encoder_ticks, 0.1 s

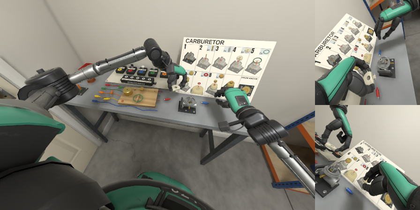R joints 16 44 -31 125 4 -33 40, 523 -96 106, 60 27 -75, 68 32 66, 8, tips 15 35 124, 21 58 125, 4 58 125, -12 59 122, -28 61 110. L joints 71 49 -65 106 72 -62 7, 520 100 120, 2 -1 -100, -70 72 -2, 37, tips 15 -18 124, 24 -69 125, 6 -70 125, -10 -42 57, -22 -42 51. Torso joints 277. Base. Head 21 45. Camera 114 30 466, 59 26 -77, 36 -93 -3
2224,2553,1698,3466,2089,1675,2504,8,15,35,124,21,58,125,4,58,125,-12,59,122,-28,61,110,2857,2611,1309,3256,2869,1340,2129,37,15,-18,124,24,-69,125,6,-70,125,-10,-42,57,-22,-42,51,277,0,0,2048,2292,2563

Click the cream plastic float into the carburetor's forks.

2224,2553,1698,3466,2090,1676,2504,8,15,36,125,21,58,125,4,58,125,-12,59,122,-28,61,110,2874,2529,1310,3188,2971,1317,1935,22,16,-28,122,23,-64,124,6,-65,124,-10,-42,57,-22,-42,51,277,0,0,2048,2292,2563
